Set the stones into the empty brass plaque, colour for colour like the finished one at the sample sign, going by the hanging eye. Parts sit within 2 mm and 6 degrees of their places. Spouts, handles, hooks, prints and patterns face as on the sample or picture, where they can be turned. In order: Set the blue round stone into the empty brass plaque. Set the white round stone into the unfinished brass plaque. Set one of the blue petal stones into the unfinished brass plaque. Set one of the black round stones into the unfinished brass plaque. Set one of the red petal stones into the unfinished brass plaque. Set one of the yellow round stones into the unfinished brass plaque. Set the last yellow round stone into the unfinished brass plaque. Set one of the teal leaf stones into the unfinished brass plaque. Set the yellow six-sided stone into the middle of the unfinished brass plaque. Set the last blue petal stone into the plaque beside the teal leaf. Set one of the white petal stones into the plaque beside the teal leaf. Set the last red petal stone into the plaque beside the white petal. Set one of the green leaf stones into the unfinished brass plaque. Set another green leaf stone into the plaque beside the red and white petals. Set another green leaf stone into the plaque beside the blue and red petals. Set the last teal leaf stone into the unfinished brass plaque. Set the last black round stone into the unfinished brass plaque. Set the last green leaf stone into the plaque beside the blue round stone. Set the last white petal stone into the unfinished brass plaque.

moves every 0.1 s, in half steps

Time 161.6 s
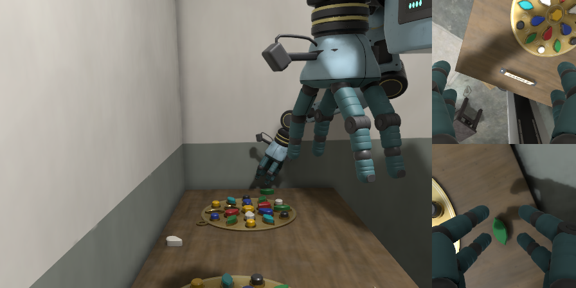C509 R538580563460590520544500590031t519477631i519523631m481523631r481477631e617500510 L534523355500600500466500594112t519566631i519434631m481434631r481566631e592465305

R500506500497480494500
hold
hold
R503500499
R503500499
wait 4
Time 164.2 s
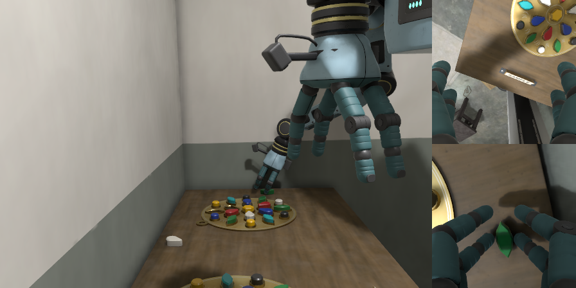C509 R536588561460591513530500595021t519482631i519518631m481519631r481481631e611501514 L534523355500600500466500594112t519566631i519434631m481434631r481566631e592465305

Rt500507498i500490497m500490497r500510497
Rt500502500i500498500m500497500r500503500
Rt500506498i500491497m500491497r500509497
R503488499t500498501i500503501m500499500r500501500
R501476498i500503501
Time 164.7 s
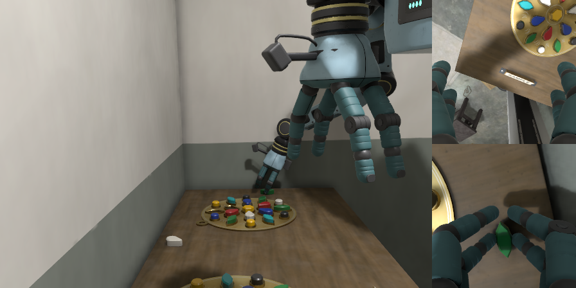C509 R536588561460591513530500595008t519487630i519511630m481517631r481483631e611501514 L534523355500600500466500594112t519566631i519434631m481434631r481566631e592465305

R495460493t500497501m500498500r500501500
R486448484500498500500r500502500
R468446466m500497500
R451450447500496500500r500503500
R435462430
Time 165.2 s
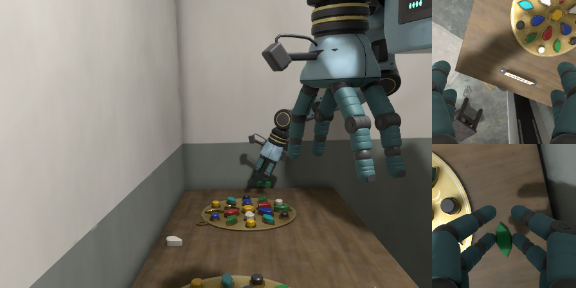C509 R532580557460591512529500596015t519484631i519515631m481517632r481483632e614499514 L534523355500600500466500594112t519566631i519434631m481434631r481566631e592465305

R421472418499496502500m500497499r500504499
R414484410499496502500
R410490408499494502500m500496499e455528488
R411496407r500504499e448530487
R410496408500494500500
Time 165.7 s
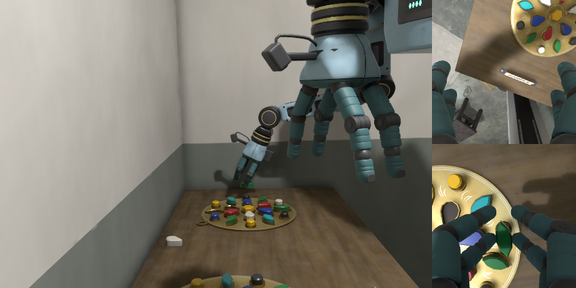C509 R516576540459591511527500596015t519484631i519515631m481517632r481483632e608504511 L534523355500600500466500594112t519566631i519434631m481434631r481566631e592465305

R410498408r500505498
R412498409500496500500m500495498
R415504411499496502500
R422510417499496502500
R435518430499496502500r500505498
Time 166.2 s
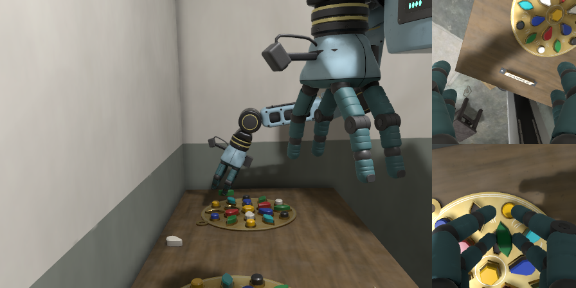C509 R499577523459591510524500597015t519484631i519515631m481517631r481483631e596510506 L534523355500600500466500594112t519566631i519434631m481434631r481566631e592465305

R450524445500496500500m500495498
R467524465
R480520478m500494498r500506498
R492512489499498502500
hold
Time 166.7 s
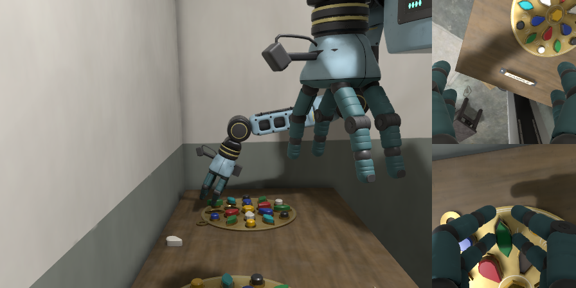C509 R492582515459591509522500598015t519484631i519515631m481517631r481483631e588513502 L534523355500600500466500594112t519566631i519434631m481434631r481566631e592465305

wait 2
Rm500493498
Rr500507498
hold
R501506498
R501514498
R501522498m500493498
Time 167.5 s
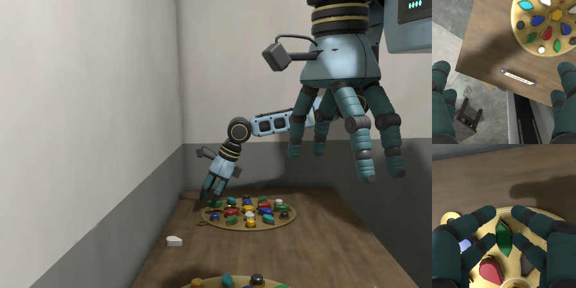C509 R491583515458590509522500598015t519484631i519515631m481516631r481484631e588513501 L534523355500600500466500594112t519566631i519434631m481434631r481566631e592465305

R503524499500502500500
R503520499e491500500
R503514499t500494500i500506500m500499498r500501498
R503508499500500500500t500492500i500508500m500502499r500498499
Rt500494500m500503499r500497499
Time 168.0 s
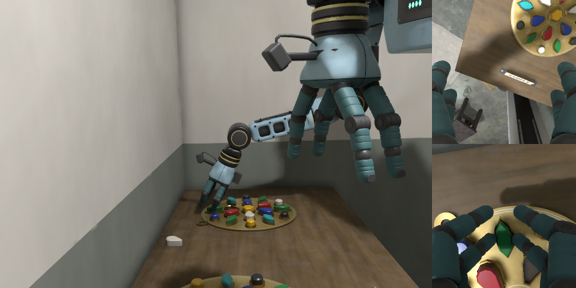C509 R491587514459591509522500597024t519479631i519520631m481518631r481483630e587513501 L534523355500600500466500594112t519566631i519434631m481434631r481566631e592465305

Rm500503499r500497499
Rm500504500r500496500
Rm500504501r500496501
hold
R502496501
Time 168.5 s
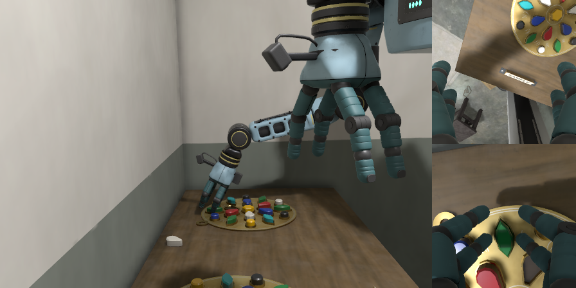C509 R492587514459591509522500597030t519477631i519523631m481523631r481478631e587513501 L534523355500600500466500594112t519566631i519434631m481434631r481566631e592465305

R502492501
R503482499
R501472498
R498458490501502503500
R491450478502504505500t500497500i500503500m500503500r500497500
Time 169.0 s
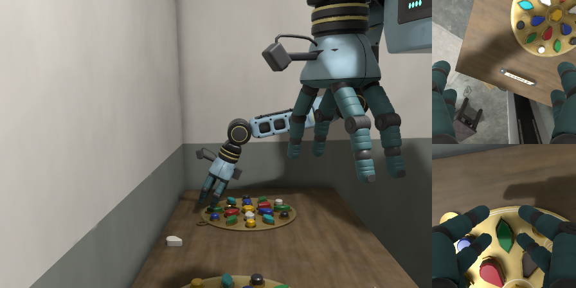C509 R491583514458590509523500597031t519477631i519523631m481523631r481477631e588513502 L534523355500600500466500594112t519566631i519434631m481434631r481566631e592465305

R480450456503506508500
R470456432503508511500r500497500
R459470409503510515500
R451482394504512518500
R445490384506514519500e472522420
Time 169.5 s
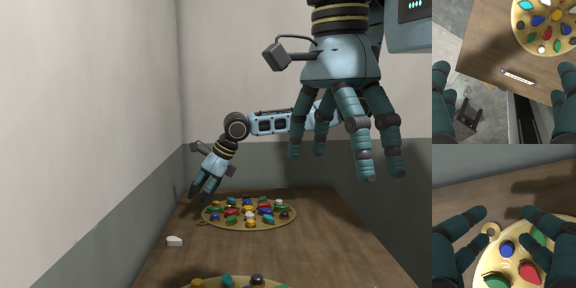C509 R484576499452586514529500596036t519474631i519526631m481526631r481474631e587516494 L534523355500600500466500594112t519566631i519434631m481434631r481566631e592465305

R444494378508514520500e465518415
R445496377508514520500
R445496377508514520500
R446498382508514520500
R451504391508512520500
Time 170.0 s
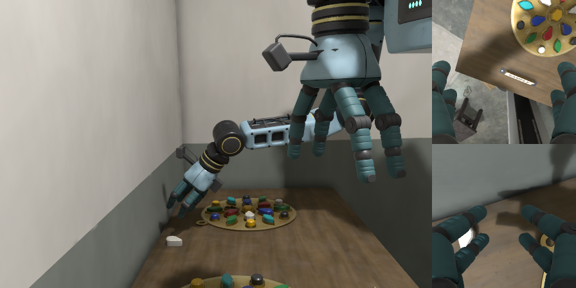C509 R474576476443579524538500592036t519474631i519526631m481526631r481474631e580518476 L534523355500600500466500594112t519566631i519434631m481434631r481566631e592465305

R459514409507512517500
R470522428505510516500
R482522452505508512500
R491518470
R497510485502502505500
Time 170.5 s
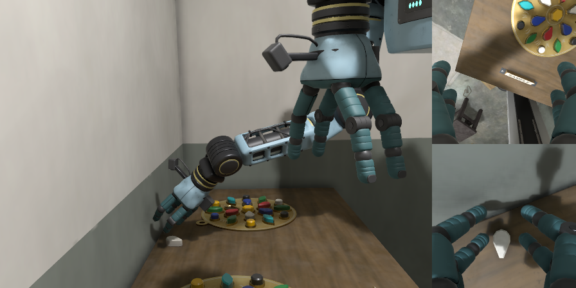C509 R468579464438573530544500590036t519474631i519526631m481526631r481474631e574517465 L534523355500600500466500594112t519566631i519434631m481434631r481566631e592465305

hold
hold
R502500501
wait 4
R501498503
R502498505
hold
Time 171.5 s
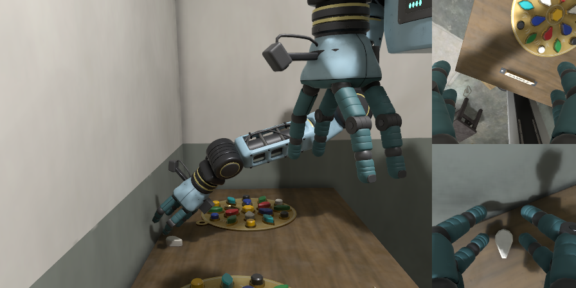C509 R468580464437572530544500590036t519474631i519526631m481526631r481474631e574517464 L534523355500600500466500594112t519566631i519434631m481434631r481566631e592465305

hold
hold
R502500501
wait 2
R501512498
R499526497
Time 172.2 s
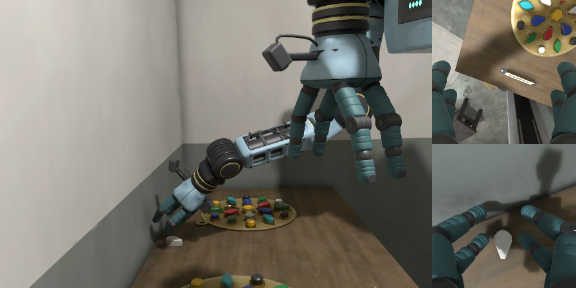C509 R468580464437572530544500590036t519474631i519526631m481526631r481474631e574517464 L534523355500600500466500594112t519566631i519434631m481434631r481566631e592465305

R499536497
R501536498
R502528501
R502520501
R502510501
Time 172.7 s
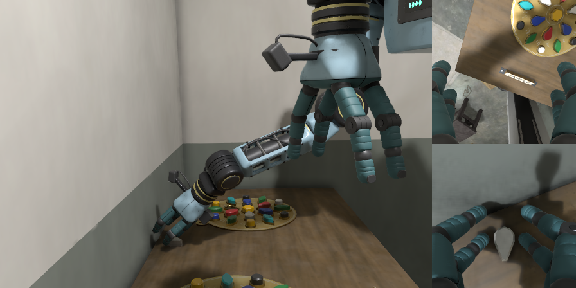C509 R468587464437572530544500590036t519474631i519526631m481526631r481474631e571516464 L534523355500600500466500594112t519566631i519434631m481434631r481566631e592465305

hold
hold
Rt500505500i500495500m500495500r500505500
hold
Rt500505500i500495500m500495500r500505500
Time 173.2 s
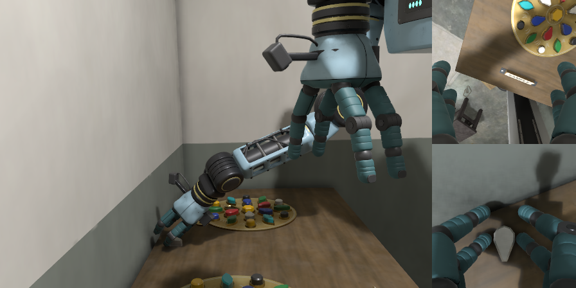C509 R468587464437572530544500590028t519478631i519522631m481522631r481478631e570516464 L534523355500600500466500594112t519566631i519434631m481434631r481566631e592465305

Rt500504500i500495500m500496500r500505500
Rt500506498i500491497m500491497r500509497
Rt500502500i500497500m500498500r500503500
R502498501t500506498i500491497m500489497r500510497
R502488501t500511496i500484493m500480492r500519492
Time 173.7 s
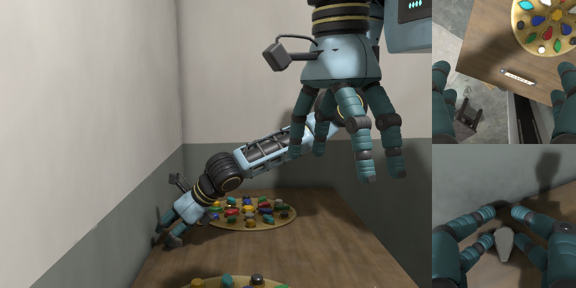C509 R468587464437572530544500590012t519485630i519513629m481519631r481481631e570516464 L534523355500600500466500594112t519566631i519434631m481434631r481566631e592465305

R504476502t500498501i500503501m500499500r500501500
R508460511e521506511
R516448522
R529446544500502500500m500498500r500502500
R543450565500504500500r500503500
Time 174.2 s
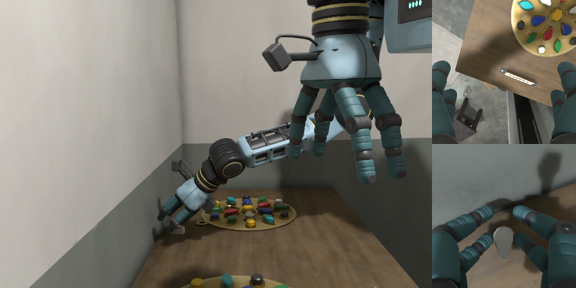C509 R470579467438572530544501590020t519482631i519518631m481520631r481480631e575517466 L534523355500600500466500594112t519566631i519434631m481434631r481566631e592465305

R558462588m500497500
R569472606500504500500r500504500
R575484616502504501500m500496499r500504499e578504563
R579492617502506501500e574498565
R578496619502506501500r500504499
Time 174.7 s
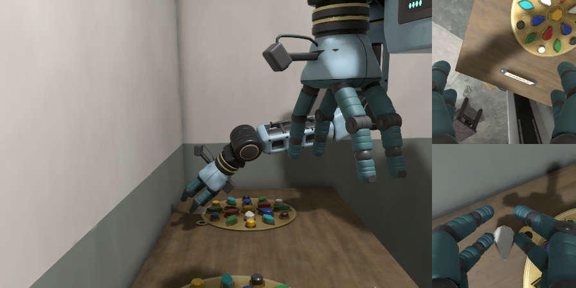C509 R483575488438572532547501588020t519482631i519518631m481520632r481481632e590519477 L534523355500600500466500594112t519566631i519434631m481434631r481566631e592465305

R576498618500506500500
R577498616500506500500m500495498
R577500616r500505498
R575506611500506500500e558474557
R570512604e547474553
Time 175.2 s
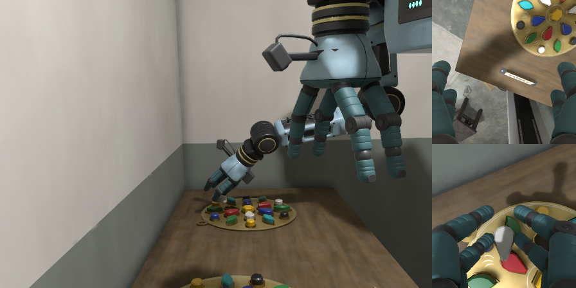C509 R497576511440572534550501587020t519482631i519518631m481519631r481481631e603515489 L534523355500600500466500594112t519566631i519434631m481434631r481566631e592465305

R559520587500506500500m500495498e533480540
R546526569m500494498r500506498e520486526
R531526545503504499500e509494514
R519522528
hold
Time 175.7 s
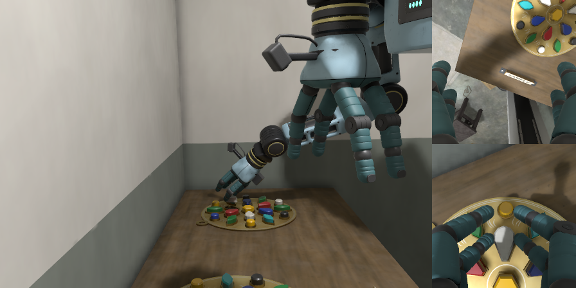C509 R504580522441572536552500586020t519482631i519518631m481519631r481481631e608512494 L534523355500600500466500594112t519566631i519434631m481434631r481566631e592465305

R508506506500502500500m500493499
R504502502r500506498
hold
Rm500493498r500507498
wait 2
Rm500492497
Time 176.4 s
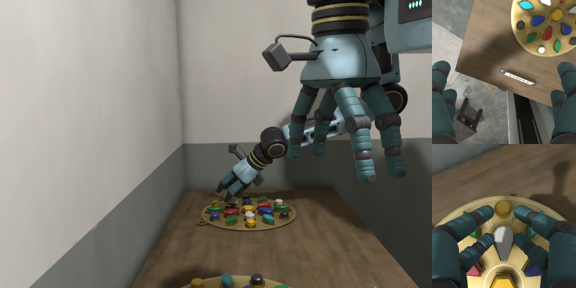C509 R505581523441572536552500585020t519482631i519518631m481519632r481481631e608512494 L534523355500600500466500594112t519566631i519434631m481434631r481566631e592465305

R501498498
Rr500508498
hold
hold
R503506499
R504516497r500509497
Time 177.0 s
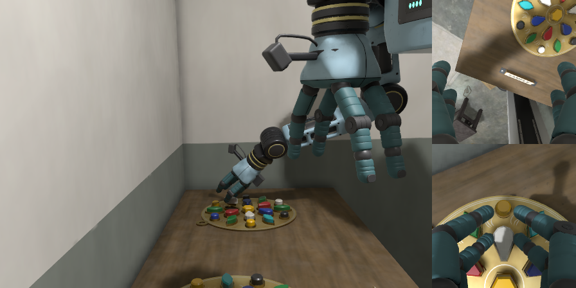C509 R505581522441572536552500585020t519482631i519518631m481519631r481481631e608513494 L534523355500600500466500594112t519566631i519434631m481434631r481566631e592465305

R504522497
R503524499
R503520499m500492497r500509497
R503516499t500494500i500506500m500498498r500503498
R503510499t500492500i500508500m500501498r500500498
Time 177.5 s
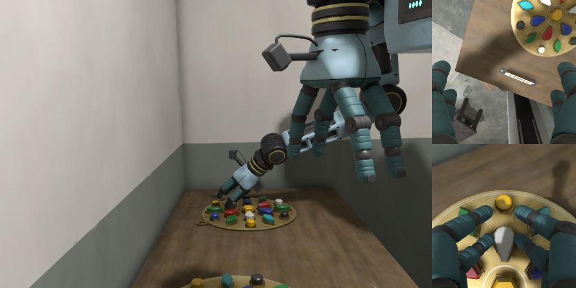C509 R505585522441572536552500585026t519479631i519521631m481520631r481481631e606514492 L534523355500600500466500594112t519566631i519434631m481434631r481566631e592465305

Rm500502499r500499499
Rm500502499r500498499
Rm500503500r500497500
Rm500504501r500496500
Rm500504501r500496501
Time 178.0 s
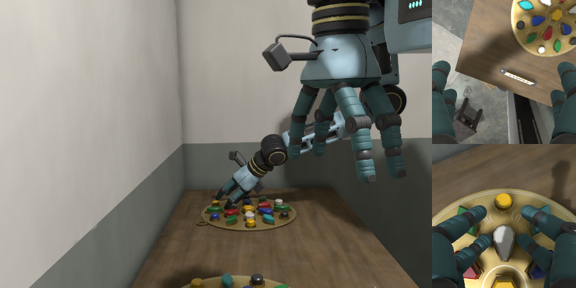C509 R505586522441572536553500585036t519474631i519526631m481524630r481477630e606514492 L534523355500600500466500594112t519566631i519434631m481434631r481566631e592465305

R500496500m500503501r500496501
R500494500
R502484501
R503474504
R503458513
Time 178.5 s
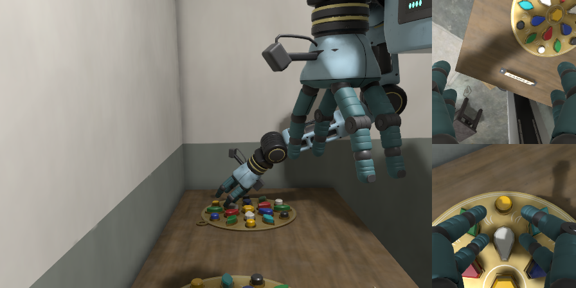C509 R505584522441572536552500585036t519474631i519526631m481526631r481474631e607513493 L534523355500600500466500594112t519566631i519434631m481434631r481566631e592465305

R505450525t500494500i500506500m500506500r500494500
R507450551t500493500i500508500m500508500r500492500e514474555
R509456579t500494500
R510466607
R513474624
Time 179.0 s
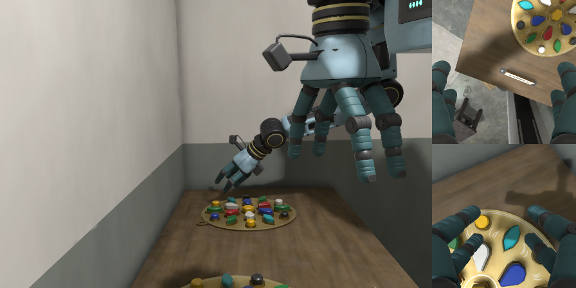C509 R506575535441572536552500585050t519467631i519533631m481533631r481467631e609509502 L534523355500600500466500594112t519566631i519434631m481434631r481566631e592465305

R513476631
R514478625e488448584
R511482605
R509484583
R505470555
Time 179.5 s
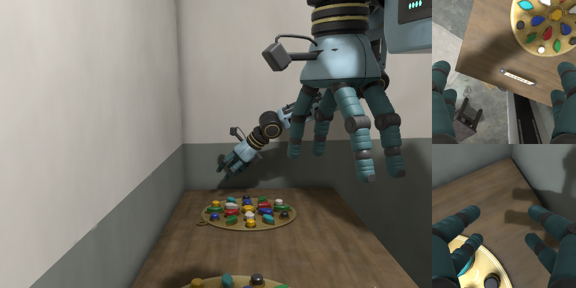C509 R507572557441572536552501585051t519467631i519534631m481533631r481466631e607500517 L534523355500600500466500594112t519566631i519434631m481434631r481566631e592465305

R506452532
R503454515
hold
hold
hold
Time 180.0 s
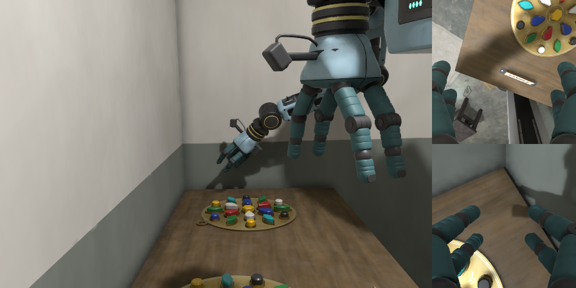C509 R508566560441572536552500585051t519467631i519534631m481533631r481466631e608495521 L534523355500600500466500594112t519566631i519434631m481434631r481566631e592465305

hold
hold
hold
hold
hold
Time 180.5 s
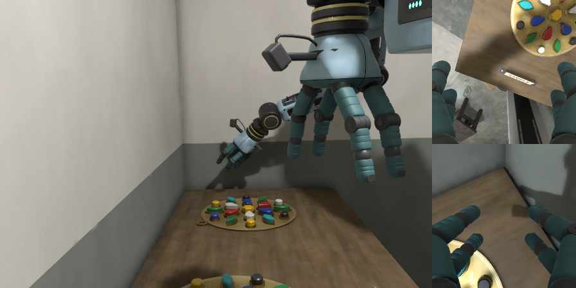C509 R508566560441572536552500585051t519467631i519534631m481533631r481466631e608495521 L534523355500600500466500594112t519566631i519434631m481434631r481566631e592465305

hold
hold
hold
hold
hold
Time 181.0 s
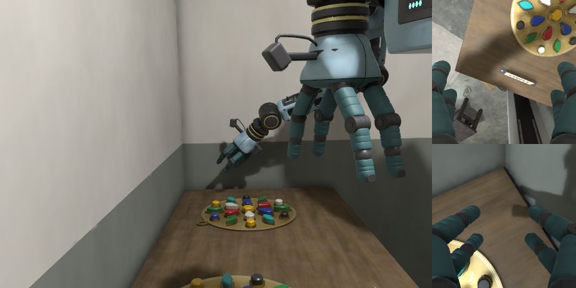C509 R508566560441572536552500585051t519467631i519534631m481533631r481466631e608495521 L534523355500600500466500594112t519566631i519434631m481434631r481566631e592465305

done
